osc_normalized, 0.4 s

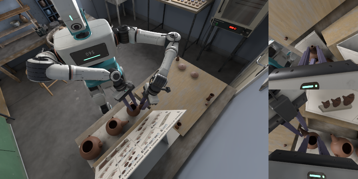R 439 128 129, 39 18 -90, 46 -89 2, 36. L 443 190 98, -5 -37 -93, 99 -14 0, 29. Base. Camera 766 70 836, -53 13 -84, 37 93 -9

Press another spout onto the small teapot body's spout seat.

[-0.002, 0.040, 0.005, 0.018, 0.006, 0.014, 0.44, -0.023, -0.102, -0.059, -0.020, 0.000, -0.014, 0.70, 0.000, 0.001, 0.001]
